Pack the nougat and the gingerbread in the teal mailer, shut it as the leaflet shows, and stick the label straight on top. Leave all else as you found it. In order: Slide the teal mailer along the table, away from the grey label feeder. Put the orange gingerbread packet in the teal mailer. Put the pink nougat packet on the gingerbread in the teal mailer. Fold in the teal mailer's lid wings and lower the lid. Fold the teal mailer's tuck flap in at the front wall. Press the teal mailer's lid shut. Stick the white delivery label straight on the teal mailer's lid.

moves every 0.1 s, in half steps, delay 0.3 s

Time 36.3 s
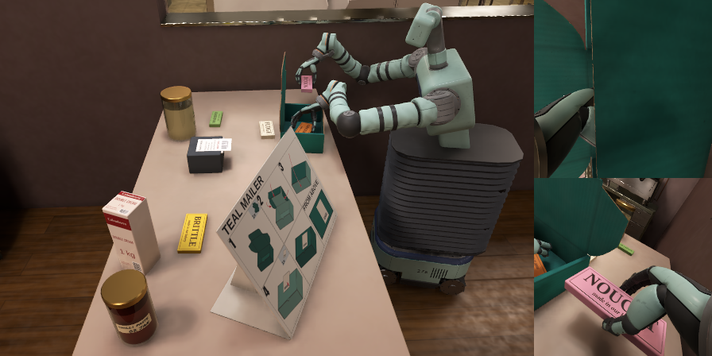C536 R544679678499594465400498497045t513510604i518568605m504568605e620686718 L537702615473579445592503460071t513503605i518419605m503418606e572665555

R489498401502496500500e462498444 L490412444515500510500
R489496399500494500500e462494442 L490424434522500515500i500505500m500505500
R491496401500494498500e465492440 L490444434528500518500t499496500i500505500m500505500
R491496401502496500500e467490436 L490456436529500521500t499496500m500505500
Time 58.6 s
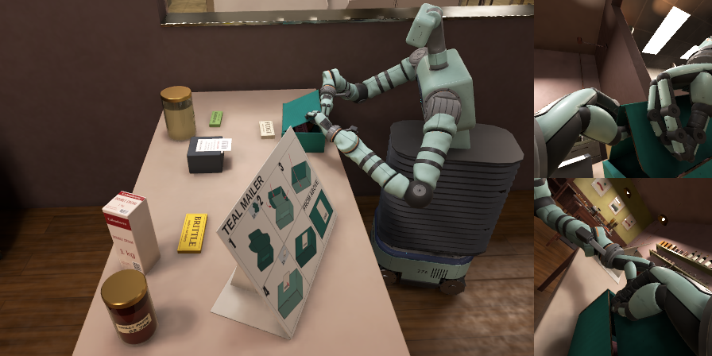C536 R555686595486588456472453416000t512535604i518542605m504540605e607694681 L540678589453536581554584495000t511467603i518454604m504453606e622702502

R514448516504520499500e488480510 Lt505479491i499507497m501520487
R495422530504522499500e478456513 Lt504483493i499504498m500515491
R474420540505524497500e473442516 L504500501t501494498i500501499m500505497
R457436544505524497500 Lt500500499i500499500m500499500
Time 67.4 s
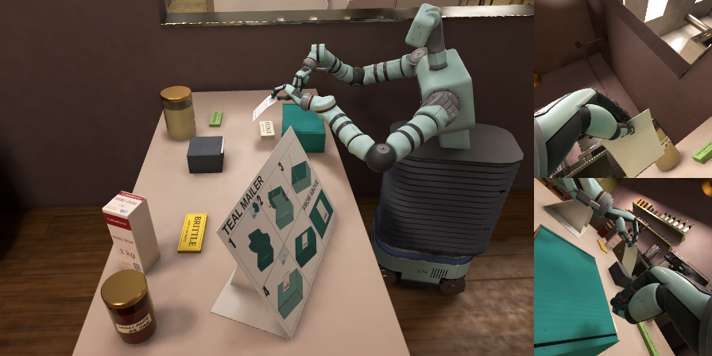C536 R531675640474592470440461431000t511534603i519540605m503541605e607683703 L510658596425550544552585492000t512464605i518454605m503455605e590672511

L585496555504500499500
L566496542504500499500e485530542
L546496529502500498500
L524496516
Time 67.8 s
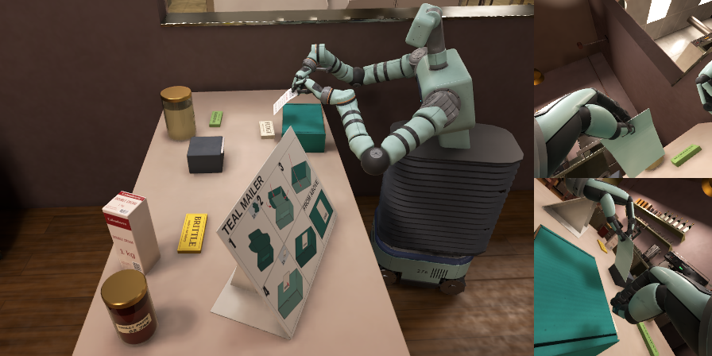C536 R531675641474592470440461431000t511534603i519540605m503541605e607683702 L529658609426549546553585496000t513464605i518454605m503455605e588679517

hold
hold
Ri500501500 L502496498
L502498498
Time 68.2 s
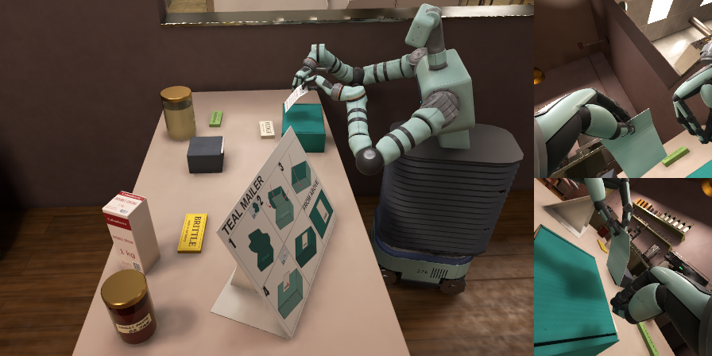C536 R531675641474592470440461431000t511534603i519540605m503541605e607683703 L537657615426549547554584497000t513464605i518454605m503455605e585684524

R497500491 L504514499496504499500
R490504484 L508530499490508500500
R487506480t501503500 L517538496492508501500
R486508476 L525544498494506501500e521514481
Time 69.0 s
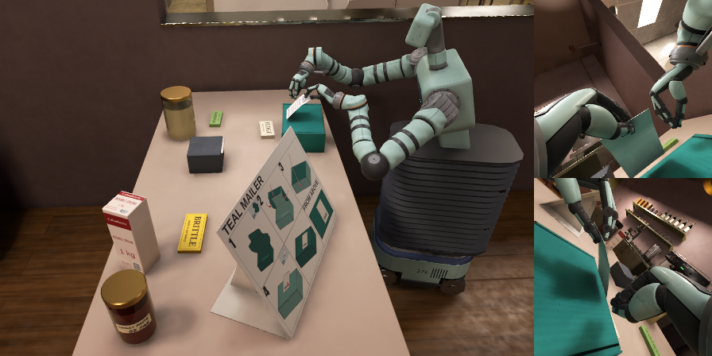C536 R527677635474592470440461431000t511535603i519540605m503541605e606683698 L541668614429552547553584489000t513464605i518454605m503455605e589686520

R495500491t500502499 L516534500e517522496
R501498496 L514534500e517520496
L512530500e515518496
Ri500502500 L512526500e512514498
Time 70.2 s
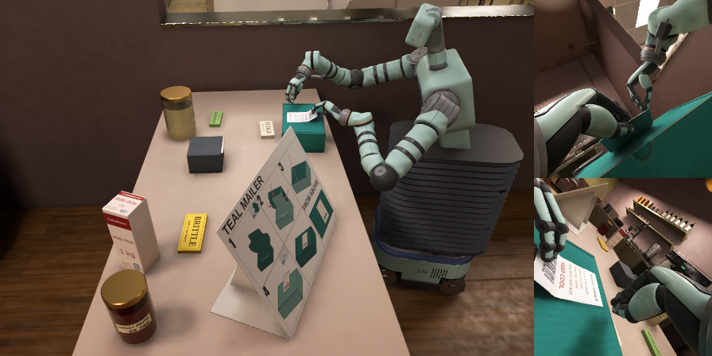C536 R524679631474592471439461431000t511534603i518540605m503541605e604682694 L548684614429552547553584488000t513464605i518454605m503455605e598696517

R504512446
R503516452
R503516466
R505518483
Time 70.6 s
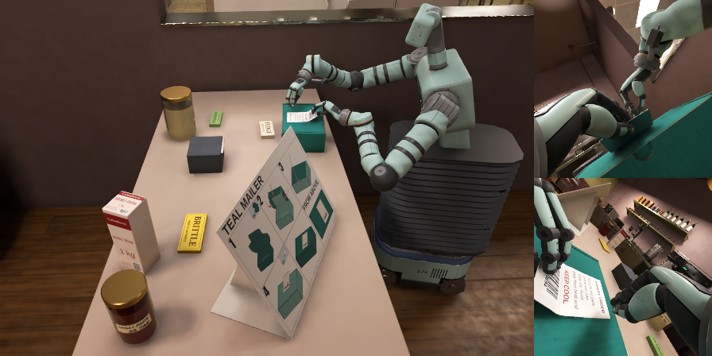C536 R525681623474592471439461431000t511535603i519540605m503541605e603683690 L548684614429552547553584488000t513464605i518454605m503455605e598696517

R505518495 Lt500497499i499502499m500501500
R502510500 Lt500499500i500501500
R502504500 Lt500501500i500499500m500499500
R502504500t501510496i500496498m500496498 Lt500501500
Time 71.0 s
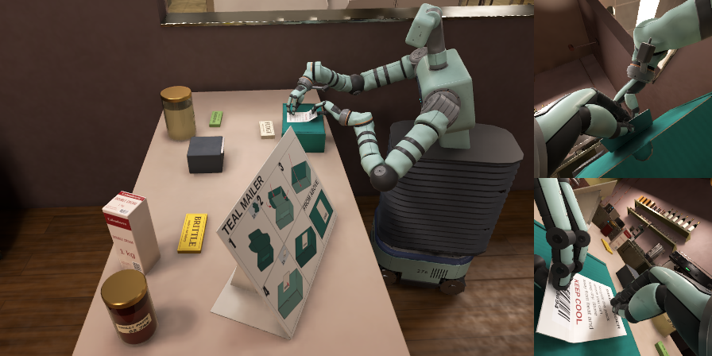C536 R525686617474592471439461431000t511535603i519540605m503541605e603685685 L548684614429552547553584488000t513464605i518454605m503455605e598696517

R502504500t503519490i498489494m501493496 Lt500502500i500498500m500498500
R500504500t503522488i498488493m501492495 Lt500503500i500497500m500497500
R502502500t503517491i500492495m501493497 Lt500508500i500494500m500494500
R502504502t503509495i504498498m500496498 Lt500511499i500493500m500494500
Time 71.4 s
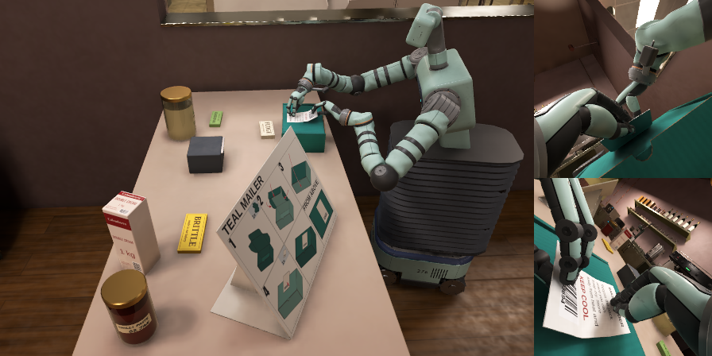C536 R525687617474592471439461431000t511537602i519539604m503541605e603686685 L548684614429552547553584488000t513465605i518453605m503454606e598696517

Rt503500499i505504502m499498500 Lt500510499i500496500
R500506500t502496500i505506503m499500500 Lt500508498i500499500
Rm499500501 Lt501505499
L506496501
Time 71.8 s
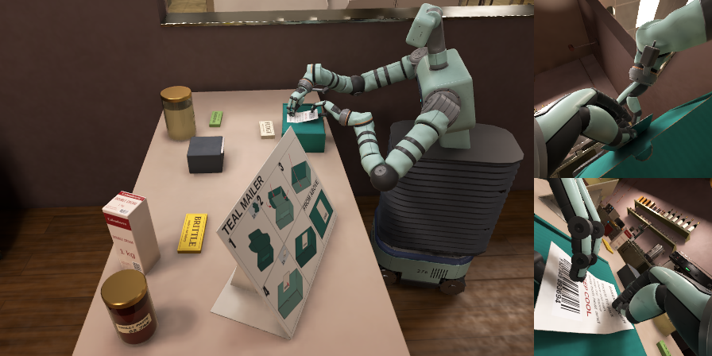C536 R525688617474592471439461431000t509539601i517537603m504542605e603686685 L548684614429552547553584488013t512474605i518447605m503448606e598696517

Rt501503499i499498499m500499500 L508496501t502501500
Rt502514495i498490495m500496498 L514496500t502499500
Rt503522490i497484492m501493496 L518496501t502498500
Rt503520491i497487493 L516498500t500497501
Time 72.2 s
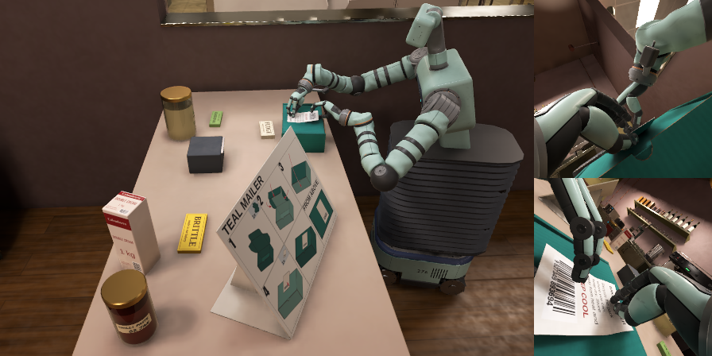C536 R525688616474592471439461431000t511536601i520543606m503541604e603686685 L548684614429552547553584488019t512479604i518447605m503447606e598696517

Rt503516493m502492497 L518500501t499497501
Ri500488494 L520498499
Rt505515493 L518498499
Ri500486493m501490495 Lt500499500
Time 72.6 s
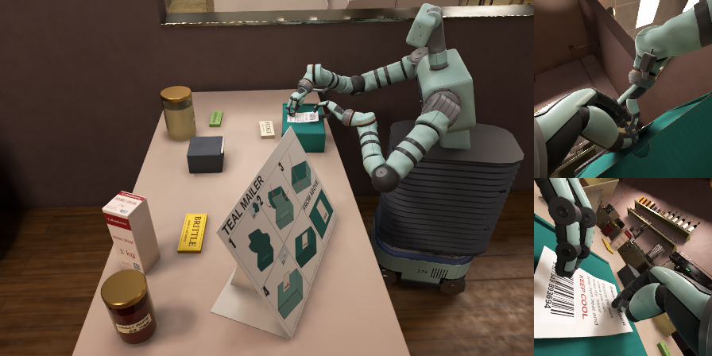C536 R525688616474592471439461431000t510544599i516538603m502542604e603686685 L551684613429552547553584488017t513477604i518447605m503447606e599698517

Rt503511494i500488495m500491496 L504498501
Rt501504498i501494498m500494498 L502498500
Rt501496501i502499500m501497500
Rt500493501i502501500m501499500
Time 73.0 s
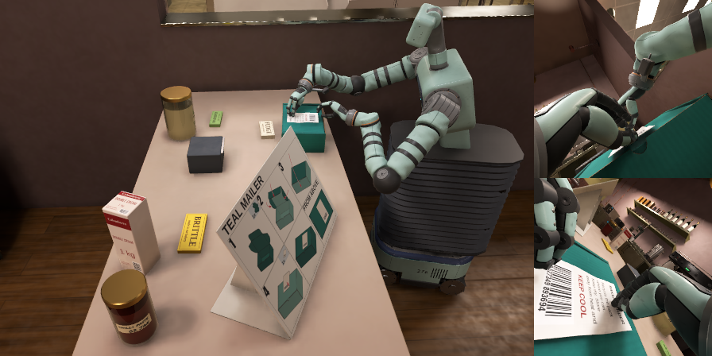C536 R525688617474592471439461431000t511545600i517539604m503543605e603686685 L554684613429552547553584488016t513475605i518447605m503447606e600699517

Ri500502501
Ri500501500m500499500 L500498502
L498500502
Rt498496501i501502501
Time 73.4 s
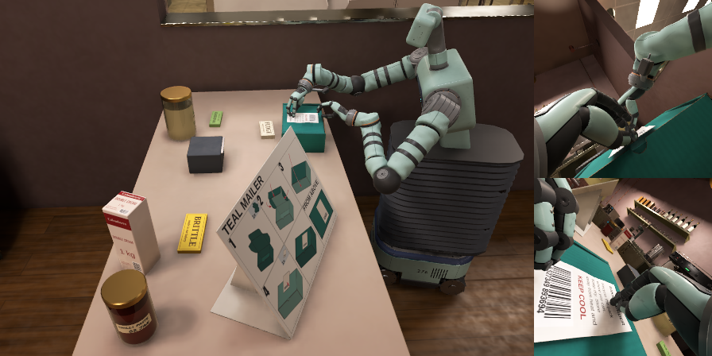C536 R525688616474592471439461431000t512542600i520540605m503542605e603686685 L554684613429552547553584488015t513475605i518447605m503447606e600699517

hold
Rt498496501i502503501
hold
L497496491499500496500t500495500i500505500m500506500
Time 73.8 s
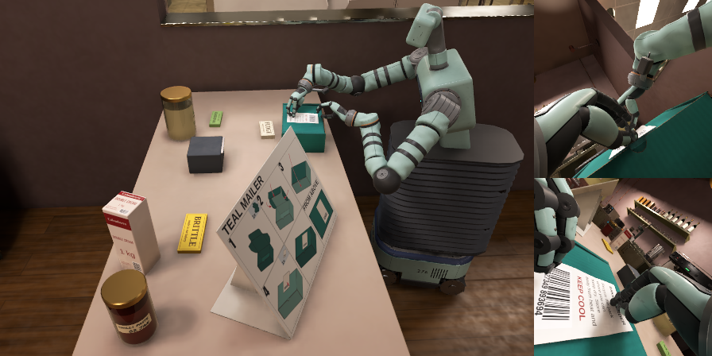C536 R525688616474592471439461431000t512541599i520540605m503542604e603686685 L554685613429552547553584488015t513475605i518447605m503447606e600699517

L489494476496500489500e496468473
Rm501499500 L478494456493500481500t500495500i500505500m500506499e497442451
L467492436490502474500t500495500i500505500m500506499e502416434
Rt497496501 L463492426488502470500t500495500i500505500m500506500e509396427
L465490426489500468500t500495500i500506500e516388436
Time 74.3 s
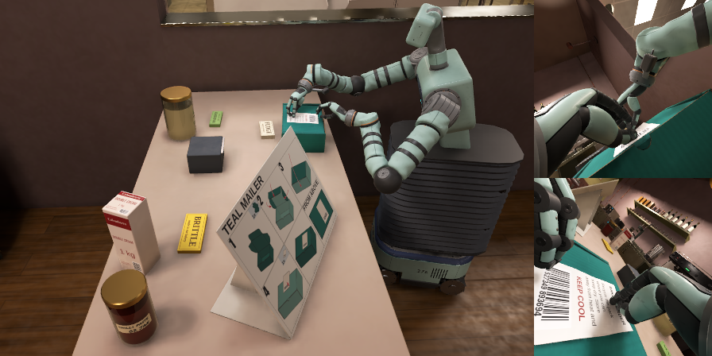C536 R525688616474592471439461431000t512541599i521540605m503542604e603686685 L553684611431555547557581487009t513472605i518450605m503451606e600696514

Rt497496501 L471496439490500474500t500498500i500503500m500501500e519406454
L482510459493500483500t501492497i499507497m501503498
R504504513t496496501i501503501 L491520480t502484494i498512495m501506497
R506502527 L497524493499500496500t502481492i499512495
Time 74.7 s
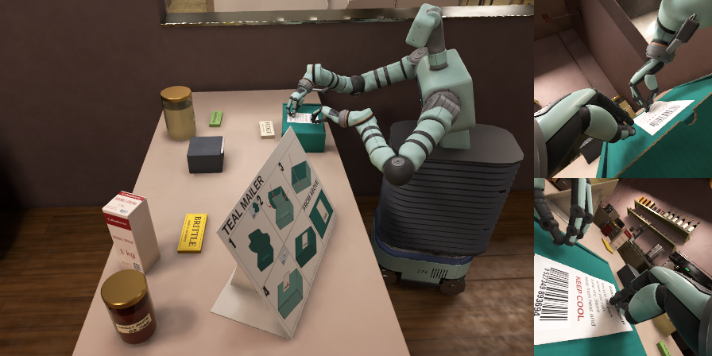C536 R525688616474592471439461431000t512541599i521540605m503541604e603686685 L546684595446572542573566481000t513466605i518455606m503457606e602675499

R510502538t496495501m500497500 L500518500t502489496i500506498m500503499
R521502536i501501500m500498500 L502510502t501498499i500501500m500501500
R537502524m500499500 Lt501495498i498501499m500503499
R558504507t496497501
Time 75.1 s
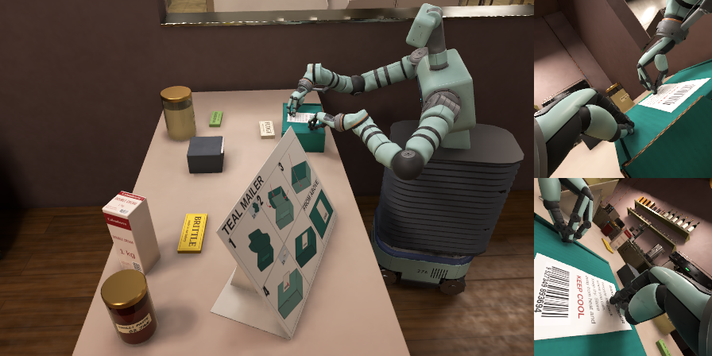C536 R525688619474592471439461431000t512541599i521542605m504542605e604687687 L543688589452578541578559478000t512463604i518460605m504459605e606668495

R573504497 Lt502495499i499505498
R578504496e529534523
R567502488e523528510 Li499506498
R547502473
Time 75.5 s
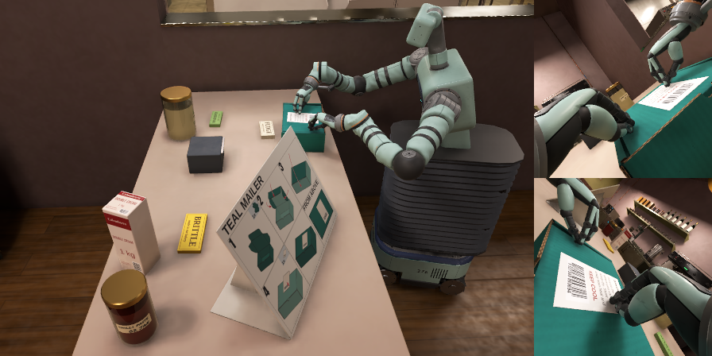C536 R534688623473592471439461431000t512539599i521541605m503540604e608691694 L543688589452578540578559478000t512462603i518457606m504458605e606668495

R525502457
R506500444
R490500448
R473500464
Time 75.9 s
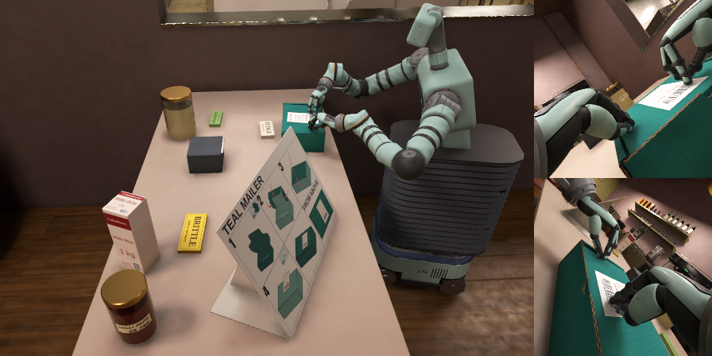C536 R547688620473592471439461431000t512539599i521541605m503540604e612696696 L543688589452578540578559478000t512462604i518457606m504458605e606668495

R454500481
R436498496
R424498505
R422500506
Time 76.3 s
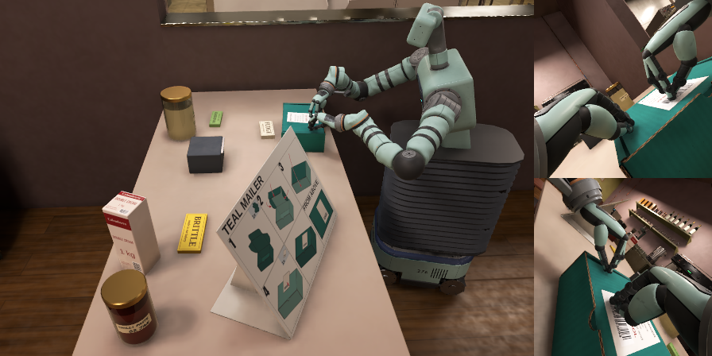C536 R546688610474592471439461431000t512539599i521541605m503539604e609695688 L543688589452578540578559478000t512462604i518457606m504458605e606668495

R448500512
R490502527
R525502534
R548502532
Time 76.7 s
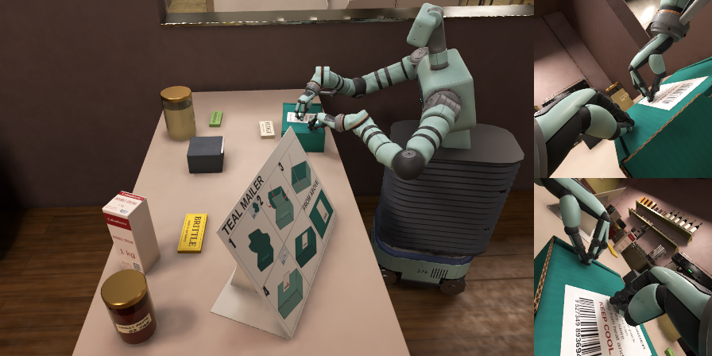C536 R531688609475592471439461430000t512538599i521541605m504539604e604687683 L543688589452578540578559478000t512462604i518457606m504458605e606668495

R545502523
R523502512
hold
Ri500502501
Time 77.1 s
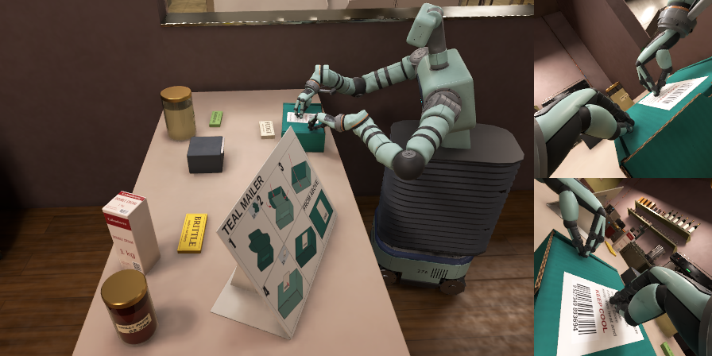C536 R534688615474592471439461431000t512539599i521541605m503541605e606690688 L543688589452578540578559478000t512462604i518457606m504458605e606668495

hold
R502490502t496495502i500504501m500503501 L498498502t501499499i499503499m500501500
R502470502t496483503i502513503m500516503 L498480502t501513502i500489502m499487502
R507446517495502503500t496470503i501528503m499527503e495486507 L500454500498504502500t501529501i501472501m500476501
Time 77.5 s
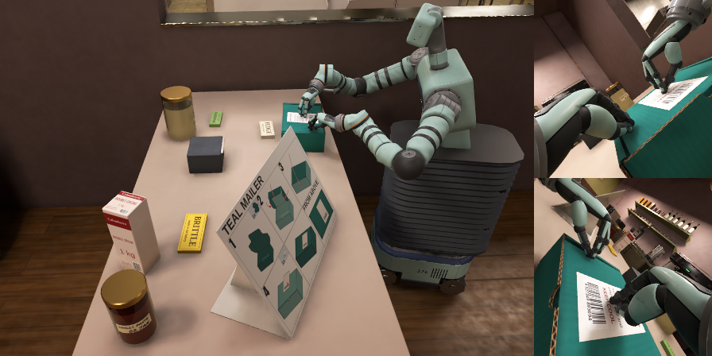C536 R537688616474592471439461431000t512539599i521541605m503541605e607691690 L543688589452578540578559478000t512462604i518457606m504458605e606668495

R522434544493508509500t499467501i501530501m500526500 L507432497493514507500t501532500i500471499m500469499
R534434566490514513500t501477500i498521499 L509426493488522510500m500478499
R538442581486516514500t502488500i498512498m501512498 L507434491488526510500i499490498m500488499
R538448585486518514500t502497501i497506499 L503444490488528510500
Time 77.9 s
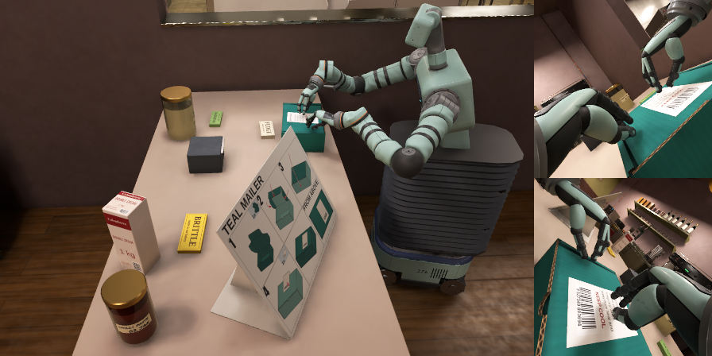C536 R537682617473592470439460432018t509524602i523556608m503555607e606689691 L542684589453578540578559477014t513473605i518446608m503446607e605664495

R536452582486518514500i497501499 L502448490486528510500i500498500
R530460571488514512500t501500501e536520540 L503456490489522508500
R524470554490510511500i499499499 L505466493493516507500
R515482533495508507500t501500500i499499499 L503480496495510505500
